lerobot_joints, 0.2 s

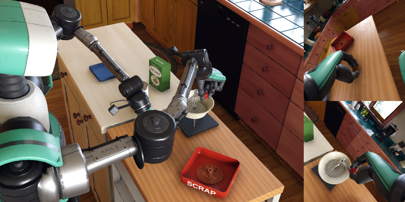R joints 94 -6 -83 51 67 -61 32, 608 170 156, -1 2 -100, 87 50 0, 10, tips 15 32 125, 23 58 125, 5 56 125, -10 43 56, -22 41 51. L joints 103 62 -121 123 72 -31 9, 408 117 15, 1 0 -100, -53 85 0, 14, tips 16 -35 123, 24 -63 125, 7 -65 125, -10 -42 56, -22 -42 51. Torso joints 266. Base. Camera 136 -771 922, 23 76 -61, 96 -29 0
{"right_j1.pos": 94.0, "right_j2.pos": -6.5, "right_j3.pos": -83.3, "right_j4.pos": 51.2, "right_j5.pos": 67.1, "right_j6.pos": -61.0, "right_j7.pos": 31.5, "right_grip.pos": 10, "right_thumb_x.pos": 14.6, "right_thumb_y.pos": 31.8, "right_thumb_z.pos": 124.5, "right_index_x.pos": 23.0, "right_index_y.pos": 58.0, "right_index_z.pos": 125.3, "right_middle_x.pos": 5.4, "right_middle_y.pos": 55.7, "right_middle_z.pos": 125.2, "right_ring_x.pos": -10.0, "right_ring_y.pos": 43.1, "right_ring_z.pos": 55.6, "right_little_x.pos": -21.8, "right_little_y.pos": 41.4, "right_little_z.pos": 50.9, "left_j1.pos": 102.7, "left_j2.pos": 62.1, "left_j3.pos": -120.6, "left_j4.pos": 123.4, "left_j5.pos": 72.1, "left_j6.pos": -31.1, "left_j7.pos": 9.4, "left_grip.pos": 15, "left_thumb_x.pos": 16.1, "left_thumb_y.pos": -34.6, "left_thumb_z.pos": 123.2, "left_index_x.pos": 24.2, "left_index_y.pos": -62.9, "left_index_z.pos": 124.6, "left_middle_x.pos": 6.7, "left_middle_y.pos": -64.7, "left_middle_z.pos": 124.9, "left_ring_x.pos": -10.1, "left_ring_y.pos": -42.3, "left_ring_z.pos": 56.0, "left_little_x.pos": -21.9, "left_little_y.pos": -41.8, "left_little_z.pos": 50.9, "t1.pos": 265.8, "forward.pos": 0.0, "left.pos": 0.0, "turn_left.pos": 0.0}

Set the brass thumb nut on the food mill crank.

{"right_j1.pos": 93.6, "right_j2.pos": -5.1, "right_j3.pos": -83.6, "right_j4.pos": 53.9, "right_j5.pos": 66.4, "right_j6.pos": -61.2, "right_j7.pos": 33.1, "right_grip.pos": 0, "right_thumb_x.pos": 19.7, "right_thumb_y.pos": 58.9, "right_thumb_z.pos": 114.3, "right_index_x.pos": 20.1, "right_index_y.pos": 40.1, "right_index_z.pos": 117.4, "right_middle_x.pos": 5.3, "right_middle_y.pos": 47.4, "right_middle_z.pos": 121.2, "right_ring_x.pos": -10.2, "right_ring_y.pos": 43.4, "right_ring_z.pos": 55.4, "right_little_x.pos": -21.4, "right_little_y.pos": 41.4, "right_little_z.pos": 50.9, "left_j1.pos": 102.7, "left_j2.pos": 62.1, "left_j3.pos": -120.6, "left_j4.pos": 123.4, "left_j5.pos": 72.1, "left_j6.pos": -31.1, "left_j7.pos": 9.3, "left_grip.pos": 0, "left_thumb_x.pos": 18.2, "left_thumb_y.pos": -56.9, "left_thumb_z.pos": 114.4, "left_index_x.pos": 22.3, "left_index_y.pos": -51.7, "left_index_z.pos": 120.8, "left_middle_x.pos": 5.9, "left_middle_y.pos": -51.8, "left_middle_z.pos": 119.8, "left_ring_x.pos": -10.6, "left_ring_y.pos": -41.8, "left_ring_z.pos": 56.5, "left_little_x.pos": -21.4, "left_little_y.pos": -41.4, "left_little_z.pos": 51.1, "t1.pos": 265.8, "forward.pos": -0.1, "left.pos": -0.1, "turn_left.pos": 0.0}
